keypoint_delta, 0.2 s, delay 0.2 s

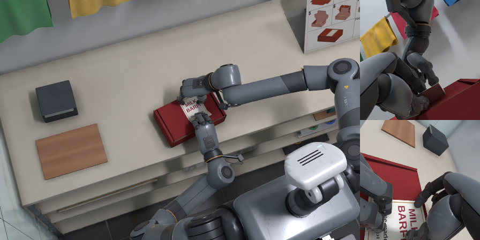R 145 1699 697, -1 100 0, -100 -1 9, 25, tips 17 16 123, 26 71 124, 6 44 75, -13 40 67. L 183 1696 633, -25 56 79, 27 82 -50, 0, tips 17 -38 123, 24 -52 124, 6 -52 124, -13 -42 57. Base. Camera 1779, 6 94 34, 100 -6 0

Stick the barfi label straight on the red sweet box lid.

R501511503508499499499501500t501503501i501509502m500501500r500500500 L490481518519536468513535479t500502500i500498500m500498500r500500500 B500500500
